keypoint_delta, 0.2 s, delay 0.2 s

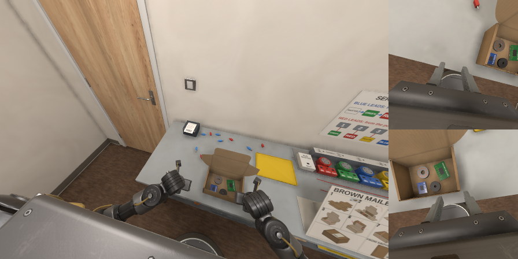R 240 693 209, 10 93 36, 96 0 -26, 49. L -63 694 284, 9 93 37, 97 1 -25, 40. Base. Camera 1641, 0 71 70, 100 0 0

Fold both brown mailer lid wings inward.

R499501505500501500500501500 L500502506500500499500500499 B485500486
